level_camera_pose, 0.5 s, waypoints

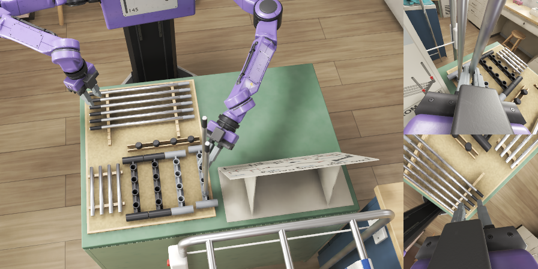R -343 1182 770, 17 98 -10, -50 0 -87, 30. L 18 1195 545, -50 47 -73, -83 0 56, 11. Base. Camera 1357, 1 88 47, 100 -1 0
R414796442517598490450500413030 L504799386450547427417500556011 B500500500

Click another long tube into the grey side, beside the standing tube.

R414796443 L504806386450548428417500556000
